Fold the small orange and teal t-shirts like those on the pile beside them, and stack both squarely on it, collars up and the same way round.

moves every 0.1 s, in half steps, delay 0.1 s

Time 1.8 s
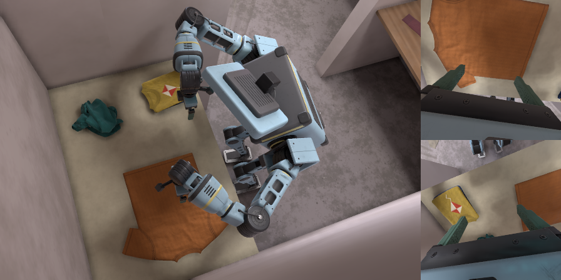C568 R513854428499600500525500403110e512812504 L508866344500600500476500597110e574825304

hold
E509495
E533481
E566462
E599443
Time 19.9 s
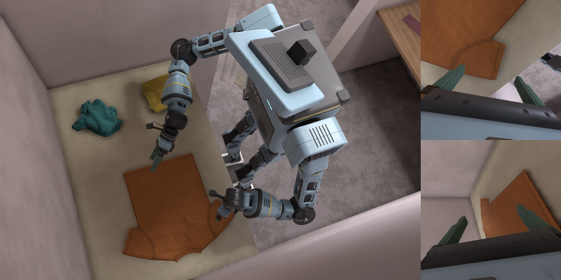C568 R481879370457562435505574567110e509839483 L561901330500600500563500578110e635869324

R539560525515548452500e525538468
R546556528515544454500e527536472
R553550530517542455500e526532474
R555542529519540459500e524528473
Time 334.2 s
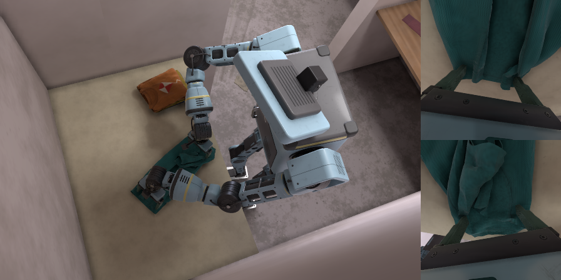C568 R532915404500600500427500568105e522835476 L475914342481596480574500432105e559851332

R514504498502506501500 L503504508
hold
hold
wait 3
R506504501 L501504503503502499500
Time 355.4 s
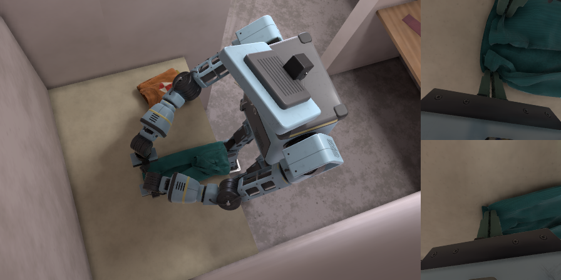C568 R471914377504599487594501534002e512840445 L481915351498600507595500532006e558850334

L510506500
L510508500
hold
hold
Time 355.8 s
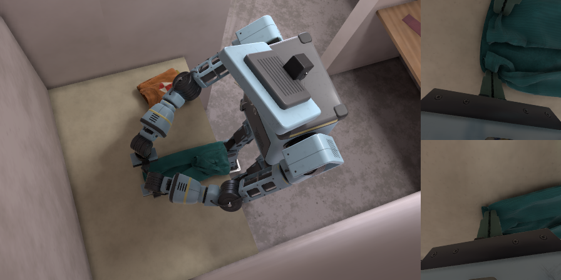C568 R471914377504599487594501534002e512840445 L482915351497600507595500532002e559851333

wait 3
R503492502499502504500 L509498494499498504500
R507484505496502509500 L514486490502498511500
R514480507495500511500 L516476491503500517500
R519478508495500511500 L518472495501500516500
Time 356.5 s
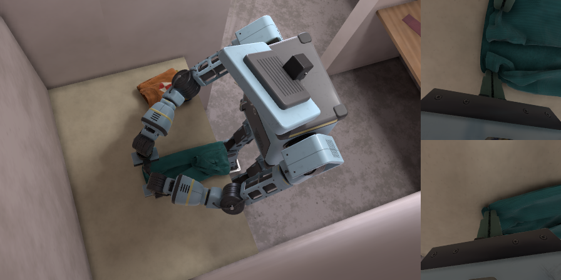C568 R472913377500599485594505533002e511842450 L483914350493599508594504533002e563854329

R522478510495500514500 L521472497499500516500
R525476510496500517500e491504552 L524472500495500518500
R531472511495500518500e494502552 L532472503494500520500
R537470513494500520500 L538470504494500520500
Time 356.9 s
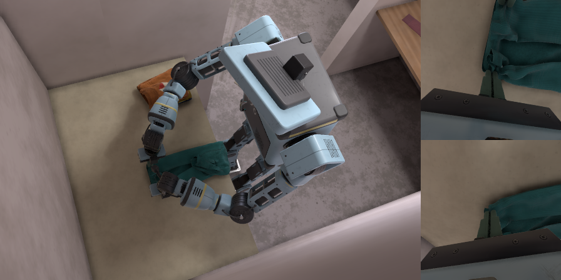C568 R477907379487597481593519533002e509844464 L489907349478597506593519533002e576860320

R543466515494500520500 L543466508494500520500
R546470514493500517500 L546472510493500517500
R528480509495500511500 L529482508495500511500
hold
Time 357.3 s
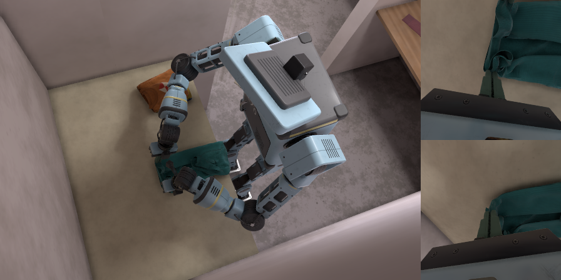C568 R486899382474593475589533531002e510845473 L498900351465594502589533532002e586864315

L498502499500500500500
hold
hold
hold
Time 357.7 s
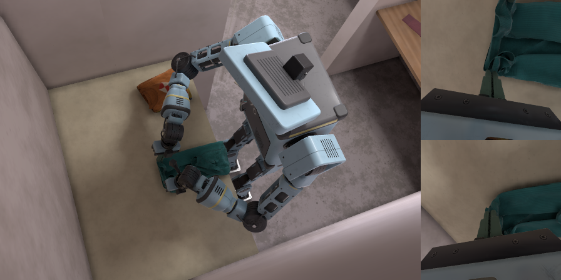C568 R486899382473593475589534531002e510845473 L498900351464593501589534532002e586864315

hold
hold
R515490506499500509500 L515490506496500509500
R531478511495500518500 L531476511493500517500
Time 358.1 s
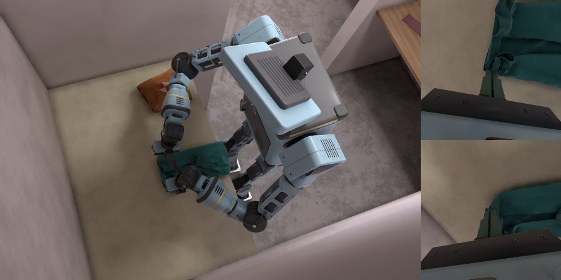C568 R487898383471592475588536531002e510846474 L499899351462592500588536531002e587864315

R539474514494500520500 L539470514494500520500
R537474513494500520500 L535470512494500520500
R537474513494500520500 L533472513494500520500
R538474512494500520500 L534472514494502520500
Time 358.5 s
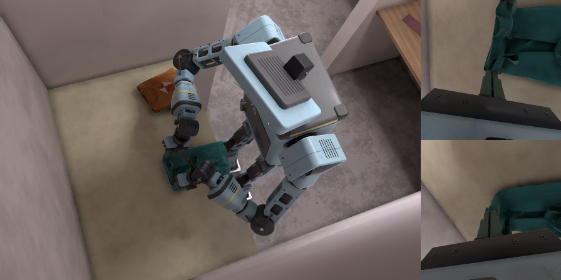C568 R496892386457585470581551528002e512848479 L507892354448585496581551529002e596866312

R537474513495500521500 L536472515494502520500
R534476511495500518500 L533472513492500519500
R520486506498500511500 L520482506495500511500
R506496502499500504500
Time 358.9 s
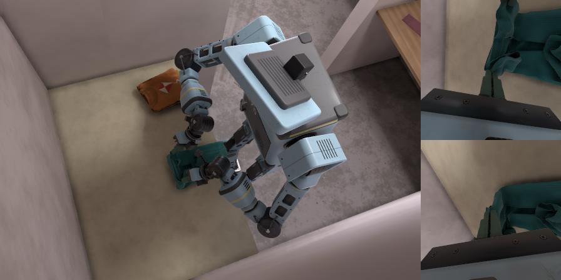C568 R502888388448578467575561526002e513849481 L514887357438578493575561526002e602867311

hold
R500500500
hold
hold
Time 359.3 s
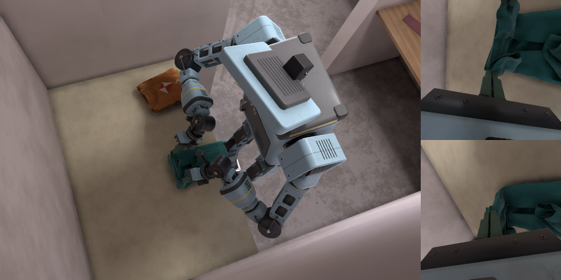C568 R503887388447578467574562526002e513849481 L514887357438578493574562526002e603867310

hold
R498502499 L498502499
R496502499 B499500500
R497500498 L497500498 B498500500
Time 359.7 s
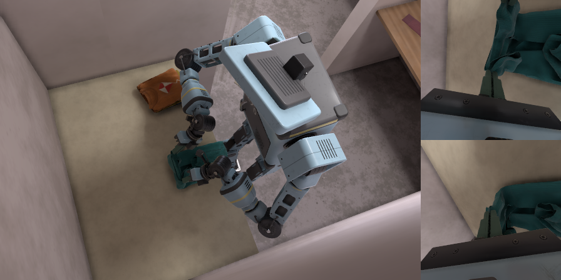C568 R502888388447578467574562526002e513849481 L514887356438578493574561526002e603867311

R495498497 L494500498 B496500500
R492500497 L492500497 B495500500
R491500496 L491500496 B495499500
R489500495 L489498495 B495499500
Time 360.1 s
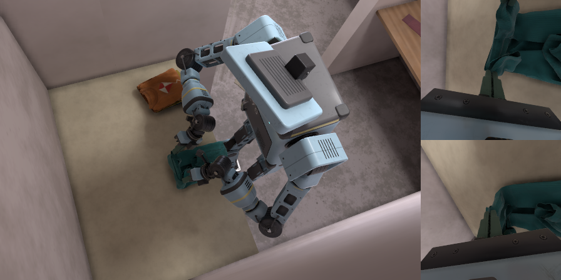C568 R503888388447578467574562526002e514849481 L514887357438578493574561526002e603867311

R486500495 L487498494 B494499500
R487500494 L486500493 B492500500
R486498493 L486500493 B491500500
R486498493 L486500493 B491499500
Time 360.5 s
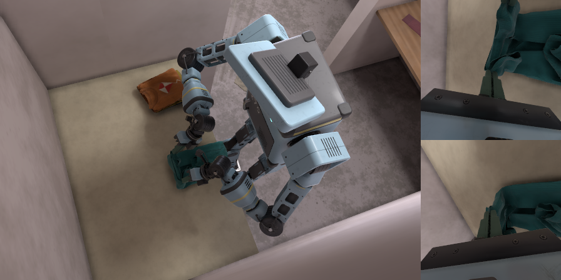C568 R502887388447578467574562526002e517848482 L514887356438578493575561526002e605866312

R481500492e492490494 L482500490 B490499500
R478502493 L480500491 B489499500
R480500491 L480500491 B489499500
R481498489 L479500488 B488499500
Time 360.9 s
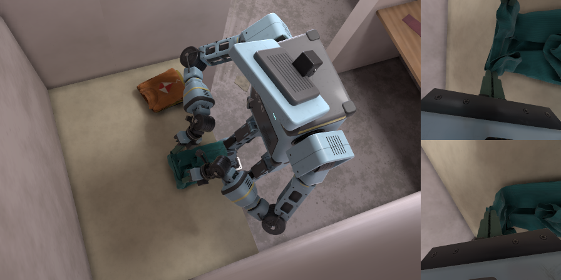C568 R502888388447578467574562526002e519847482 L514887357438578493575561526002e606866314

R475500490 L476500489 B487499500
R473500489 L476498489 B486499500
R475498488 L476500489 B486498500
R475498488 L475500488 B486498500
